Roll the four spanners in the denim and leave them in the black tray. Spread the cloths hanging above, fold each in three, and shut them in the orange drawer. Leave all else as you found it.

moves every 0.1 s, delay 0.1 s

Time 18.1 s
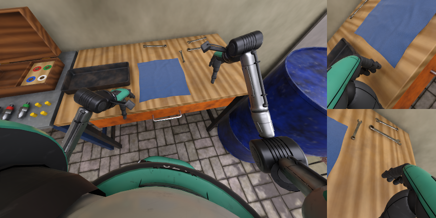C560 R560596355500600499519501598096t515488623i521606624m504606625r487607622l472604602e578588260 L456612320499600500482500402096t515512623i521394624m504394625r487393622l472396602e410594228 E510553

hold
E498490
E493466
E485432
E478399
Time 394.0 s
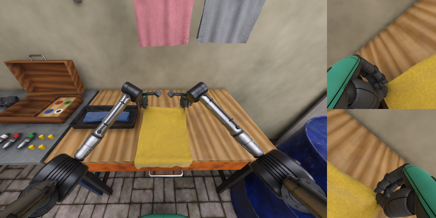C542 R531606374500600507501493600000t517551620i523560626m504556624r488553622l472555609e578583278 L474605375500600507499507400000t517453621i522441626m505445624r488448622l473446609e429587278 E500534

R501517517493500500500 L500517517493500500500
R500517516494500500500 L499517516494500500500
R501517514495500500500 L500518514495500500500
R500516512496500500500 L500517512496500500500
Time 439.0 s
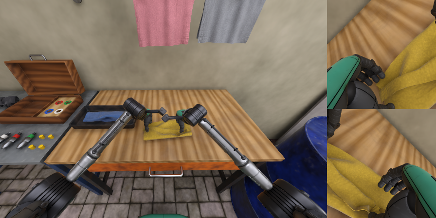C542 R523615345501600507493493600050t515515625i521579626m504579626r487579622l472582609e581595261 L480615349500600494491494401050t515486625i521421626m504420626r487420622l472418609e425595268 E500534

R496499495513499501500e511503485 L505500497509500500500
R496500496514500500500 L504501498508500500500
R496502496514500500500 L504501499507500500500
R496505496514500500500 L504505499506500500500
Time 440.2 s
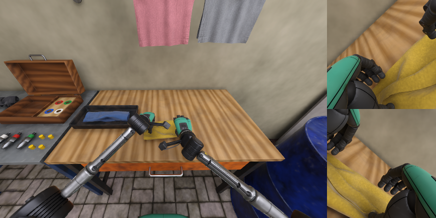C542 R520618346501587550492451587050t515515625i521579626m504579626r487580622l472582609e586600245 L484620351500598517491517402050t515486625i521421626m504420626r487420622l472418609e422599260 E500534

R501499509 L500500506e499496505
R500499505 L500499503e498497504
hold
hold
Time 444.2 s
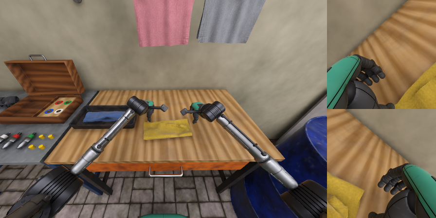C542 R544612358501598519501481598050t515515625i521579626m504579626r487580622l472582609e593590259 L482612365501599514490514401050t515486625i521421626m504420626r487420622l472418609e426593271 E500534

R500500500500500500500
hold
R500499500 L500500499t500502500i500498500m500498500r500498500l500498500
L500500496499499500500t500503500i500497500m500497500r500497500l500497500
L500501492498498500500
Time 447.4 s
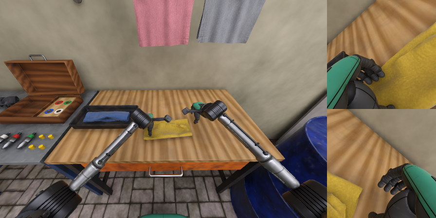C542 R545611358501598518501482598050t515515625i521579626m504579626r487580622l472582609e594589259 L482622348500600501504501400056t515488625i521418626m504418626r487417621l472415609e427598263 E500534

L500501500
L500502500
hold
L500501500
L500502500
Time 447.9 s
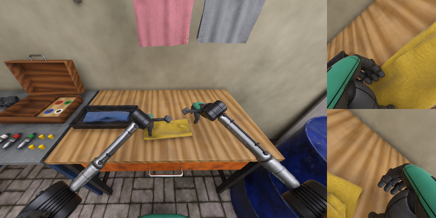C542 R545611358501598518501482598050t515515625i521579626m504579626r487580622l472582609e594589259 L482623348500600501504501400056t515488625i521418626m504418626r487417621l472415609e427598263 E500534

hold
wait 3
L500501500m500500499
L500502500
hold
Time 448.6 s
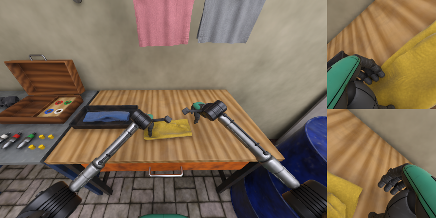C542 R545611358500598518501482598050t515515625i521579626m504579626r487580622l472582609e594589259 L482623348500600501504501400056t515488625i521418626m504418625r487417621l472415609e427599263 E500534

L500502499
hold
hold
Lm500499501
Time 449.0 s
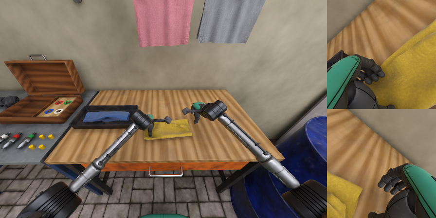C542 R545611358500598518501482598050t515515625i521579626m504579626r487580622l472582609e594589260 L482624348500600502504502400055t515488624i521418626m504418625r487417621l472415609e427599263 E500534

L499501499
L499502495t500501500
L498502490500501500500
L497501486500502500500
L495502484500502500500
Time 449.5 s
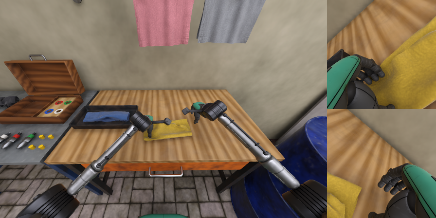C542 R545611358500598518501482598050t515515625i521579626m504579626r487580622l472582609e593589259 L482624346500600502503502400055t515488624i521418626m504417625r487417621l472415609e426599261 E500534

L494502483500502500500
L493502483500502500500t500502500
L491502484500502500500
L490502486499502500500
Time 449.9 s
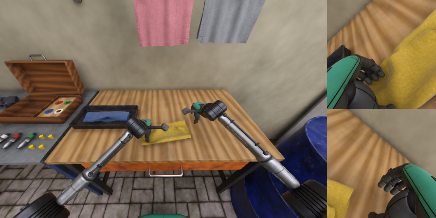C542 R545611358500598518501482598050t515515625i521579626m504579626r487580622l472582609e593589260 L479624339500600502501502400055t515487624i521418626m504417625r487417621l472415609e421600257 E500534

L489502487499502500500t499503500
L488502488500502500500
L486502489500502500500t499503500
L484502490500502501500m499500500
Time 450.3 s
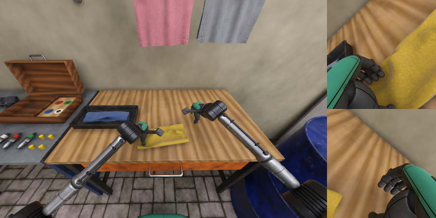C542 R545611358500598518501482598050t515515625i521579626m504579626r487580622l472582609e593589259 L475624334500600502498502400056t516488624i521418626m504417625r487417621l472415609e416600252 E500534

L482502491500502501500
L482502491499502500500
L482502493t498503500
L484502495500501500500
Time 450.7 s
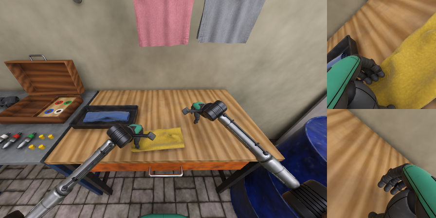C542 R545611358500598518501482598050t515515625i521579626m504579626r487580622l472582609e593589260 L468624331500600502495502400056t516489624i521418626m503418625r487417621l472415609e409598247 E500534

L486502497
L490502498500501500500
Lm501500500
hold
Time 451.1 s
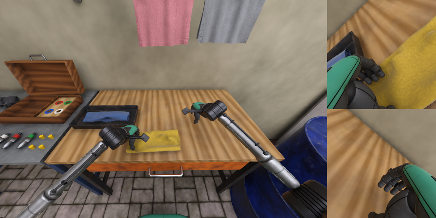C542 R545611358500598518501482598050t515515625i521579626m504579626r487580622l472582609e593589260 L464624330500600502494502400057t515489624i521418626m503418625r487417621l472415609e405597244 E500534

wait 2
L497501499
L491501499t499501500
L485501499m500499501
L479501499
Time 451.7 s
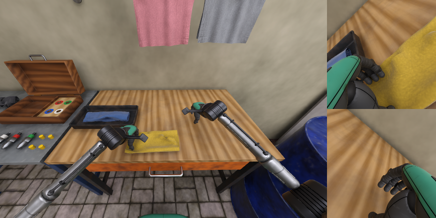C542 R545611358500598518501482598050t515515625i521579626m504579626r487580622l472582609e593589259 L462624330500600502494502400057t515490624i521418626m504418625r487417621l472415609e404596243 E500534

L475502499
L471502500500501501500m499499500
L469501499
L468501499
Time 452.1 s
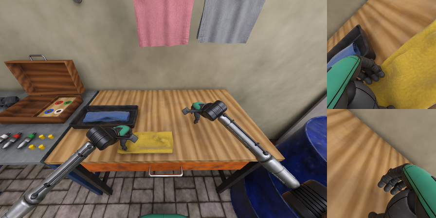C542 R545611358500598518501482598050t515515625i521579626m504579626r487580622l472582609e593589260 L453624330500600502494502400057t515489624i521418626m504418626r487417621l472415609e397592239 E500534

L469501499t499500500m500498500
L469501499
L468502499500501500500
L468502500
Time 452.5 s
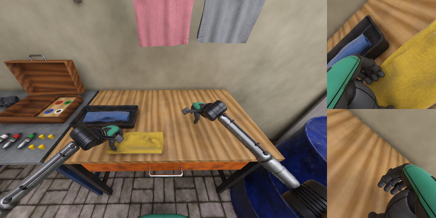C542 R545611358500598518501482598050t515515625i521579626m504579626r487580622l472582609e594589259 L440624329500600502493502400057t515489624i521418626m504417625r487417621l472415609e390586234 E500534

L468501499
L468502499
L468502499
L469501499
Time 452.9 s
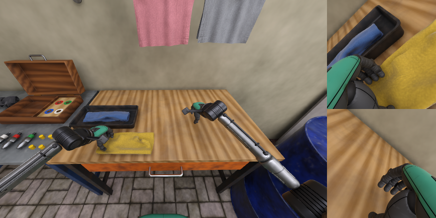C542 R545611358500598518501482598050t515515625i521579626m504579626r487580622l472582609e593589259 L428624329500600502492502400056t515489624i521418626m504417625r487417621l472415609e384578230 E500534

L468501499
L468502500499501500500t500501500
L470501499m499500500
L472501499
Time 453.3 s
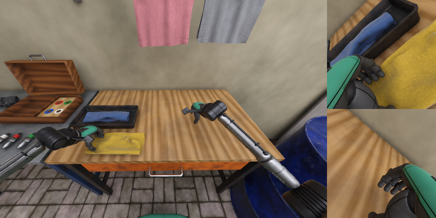C542 R545611358500598518501482598050t515515625i521579626m504579626r487580622l472582609e593589260 L415624329500600502492502400056t515489624i521418626m504417625r487417621l472415609e379571226 E500534

L475501499
L480501500m500500501
L486501500t500500501
hold
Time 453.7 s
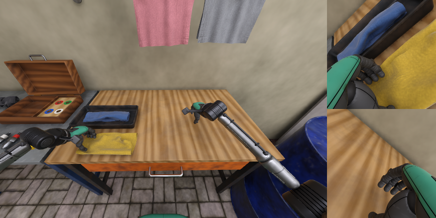C542 R545611358500598518501482598050t515515625i521579626m504579626r487580622l472582609e594589260 L405624329500600501491501400056t515489624i521418626m503418625r487417621l472415609e377567224 E500534

hold
L499502499m500499500
Lt500499500i500501500m500501500r500504500l500504500
Lt500495499i500504499m500503499r500506500l500506500
Lt500492498i500505499
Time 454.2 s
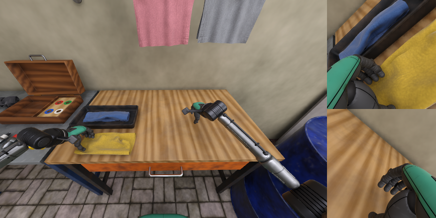C542 R545611358500598518501482598050t515515625i521579626m504579626r487580622l472582609e593589260 L404624329500600501491501400056t515488625i521418626m504418626r487418622l473416609e377567223 E500534

Lt500493499i500504500m500504500r500504500l500504500
Li500503500m500504500r500504500l500504500
L500501500t500499500m500504500r500504500l500504500
Li500502500r500504500l500504500
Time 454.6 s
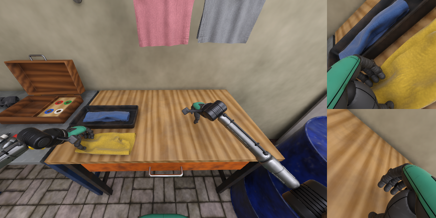C542 R545611358500598518501482598050t515515625i521579626m504579626r487580622l472582609e594589260 L404624329500600501491501400045t516482624i521423625m504422625r487425622l473423609e377567223 E500534

Lm500503500r500503500l500503500
Lt500501500r500502500
Lr500502500l500502500
R500498500501500500500 L500498500501500500500r500501500l500501500
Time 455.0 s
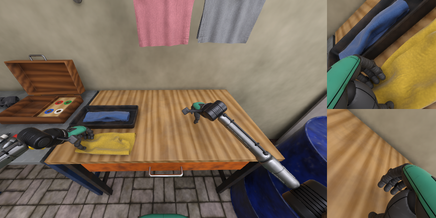C542 R545611358500598518501482598050t515515625i521579626m504579626r487580622l472582609e594589260 L404624329500600501491501400043t515483624i521424625m504425625r487429622l473427609e377567223 E500534

R499493500504500500500 L501490500503500500500t500501500i500499500m500499500r500497500l500497500
R498486500508500500500e506498496 L503480500506500500500t500502500i500497500m500496500r500492500l500492500
R497481500511500500500 L505473500508500500500t500503500i500496500r500491500l500491500
R497479500513500500500t500502500i500499500m500499500r500497500l501497500 L507470501511499500500t500499500i500500501m500500501r500497500l500497500
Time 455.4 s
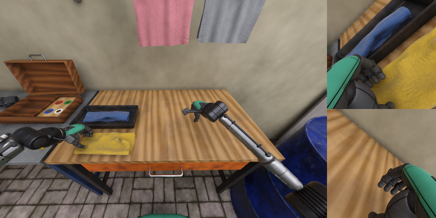C542 R545607359501597525501475597050t515515625i521579626m504579626r487580622l472582609e595589258 L405618329500600507491507401047t515484624i521423625m504423625r487424622l472422609e378567221 E500534

R497479501515500500500t500507499i500496499m500498499 L509470503513499500500i500502500m500502500
R496479502516500500500t500502500i500499500m500499500l500498500 L513472505515499500500m500502500
R495480501515499500500t500507499i500496499m500497499 L517474507517499499500
R495480501515499500500t500498500i500499500m500498500 L520476508517499499500
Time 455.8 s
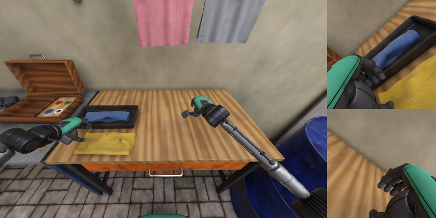C542 R543598360501589545501455589044t515519624i521577625m504578625r487577622l472579609e596590255 L409606332500596527493526404044t515483624i521424625m504424625r487423622l473421609e381572215 E500534

R495482502516500500500 L523477510517499499500
R494482502516500500500i500501501 L526479512517499499500
R494484502515500500500 L528481514517499499500
R495484502515500500500 L529482515517499500500
